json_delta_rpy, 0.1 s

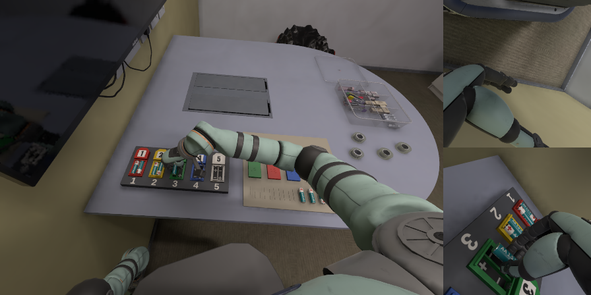R 465 21 798, 9 2 -100, 34 94 5, 9, tips 12 28 105, 17 49 106, 3 49 106. L 109 305 468, -79 60 -5, 8 19 98, 81, tips 13 10 103, 18 -89 104, 3 -90 105. Base. Head -17 46. Camera 151 -24 1326, 54 -21 -81, -29 -96 5

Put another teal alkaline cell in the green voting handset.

{"right": {"position": {"x": 0.3, "y": 0.8, "z": -0.5}, "rotation": {"roll": -0.1, "pitch": -0.2, "yaw": 0.0}, "grip": 0.00}}
